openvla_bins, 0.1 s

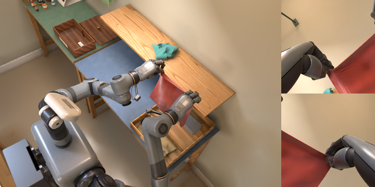R 218 29 1072, 57 -6 82, 50 -77 -40, 0, tips 17 58 118, 25 67 124, 6 68 124, -14 64 120. L 96 -103 1151, 62 -1 78, -54 72 44, 0, tips 12 -51 119, 24 -49 124, 6 -66 122, -13 -54 121. Base. Camera 2259, 5 -57 -82

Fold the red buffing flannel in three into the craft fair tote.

124 132 130 126 126 130 0 128 128 128 128 128 128 128 128 128 128 127 128 125 132 130 125 126 130 0 128 128 128 128 128 128 128 128 128 128 128 128 128 128 128
